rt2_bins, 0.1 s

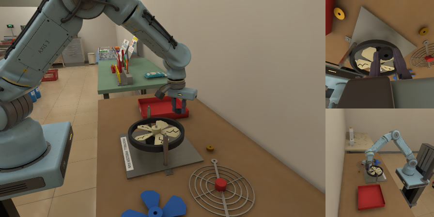R 602 -14 130, 0 1 -100, 70 -72 -1, 27. Base. Camera 356 -621 429, 28 87 -41, 95 -31 -2

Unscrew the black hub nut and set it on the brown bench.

0 146 135 121 128 128 89 192 128 128 128
